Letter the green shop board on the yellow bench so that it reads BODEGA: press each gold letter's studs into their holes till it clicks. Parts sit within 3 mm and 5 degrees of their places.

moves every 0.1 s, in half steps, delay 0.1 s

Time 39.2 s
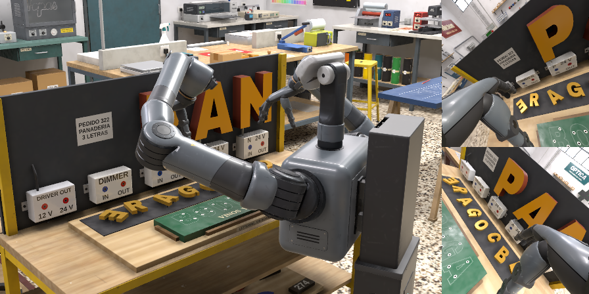C518 R548635735500600500412499547096t517487622i529606624m506607625r482607621e630651702 L464624653500600500589501454096t517513622i529394623m506393625r482393621e467601557

hold
R500498500 L500496500
R500490500e500490500 L500490500e500490500
R500480500e500480500 L500480500e500480500
R501470498e501470498 L501470498e498470499
R501462498e501462498 L501462498e498462499
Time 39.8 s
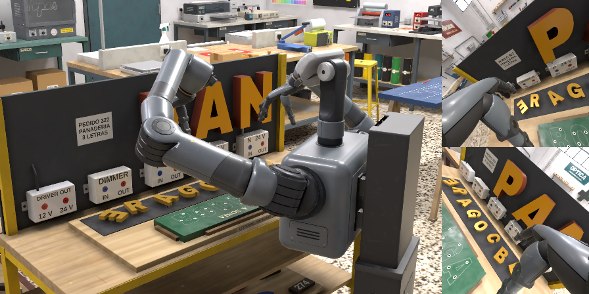C518 R548631735500600500412500547096t517487622i529606624m506607625r482607621e630647702 L464620653500600500589501454096t517513622i529394623m506393625r482393621e467597557

R500454500e500454500 L501454498e500454500
R500448500e498450503 L500448500e502452501
R500446500e496450505 L500446500e502452501
R500448500e498452503 L500450500e502454501
R498454499e499456502 L500454500e500456500
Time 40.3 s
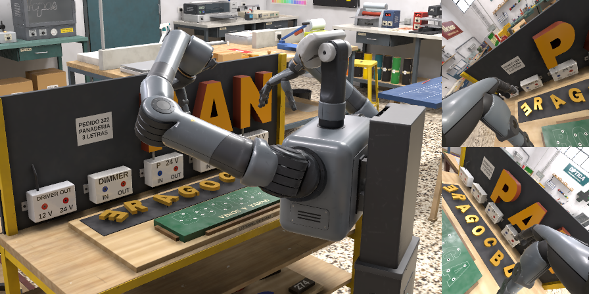C518 R548618735500600500412499547096t517487622i529606624m506607625r482607621e630634703 L464607653500600500589501454096t517513622i529394623m506393625r482393621e467584558

R500456497e500458500 L500456500e500456500
R501456498e500456500 L500456500e500456500
R500458500e501458498 L500460500e500458500
R500458500e501458498 L500458500e500458500
R500456500e500456500 L498456499e500456500
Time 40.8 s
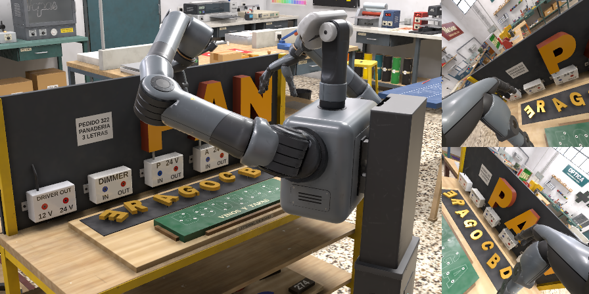C518 R548606735499600500412499547096t517487622i529606624m506607625r482607621e630622703 L464595653500600500589501454096t517513622i529394623m506393625r482393621e467572558

R500458500e501458498 L500458497e500458497
R500458500e500458500 L501458498e500458500
R500460500e501460498 L500460500e500458500
R500456500e500456500 L500456500e500456500
R500456500e500456500 L500456500e500456500
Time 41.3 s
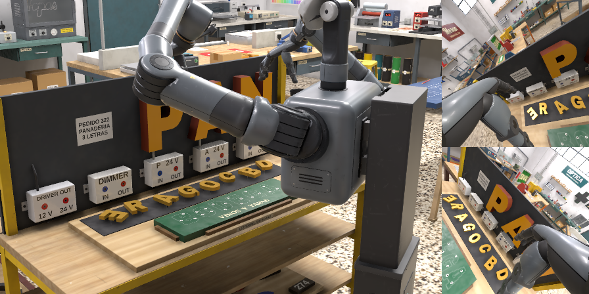C518 R548595735500600500412500547096t517487622i529606624m506607625r482607621e630611703 L464584653500600500589501454096t517513622i529394623m506393625r482393621e467561557

R501458498e500458500 L500456500e500456500
R501458498e500458500 L500458500e500458500
R500458500e500458500 L500458500e500458500
R500456500e500456500 L501458498e500458500
R500458500e500458500 L500458500e500458500
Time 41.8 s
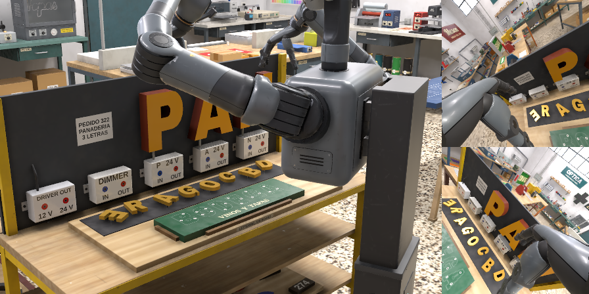C518 R548583735500600500412499547096t517487622i529606624m506607625r482607621e630599703 L464572653500600500589501454096t517513622i529394623m506393625r482393621e467549558

R500460500e500460500 L500460500e500460500
R498464499e501464498 L500464500e498462499
R498470499e504466495 L501470498e497464498
R501480498e504476495 L500480500e498474499
hold
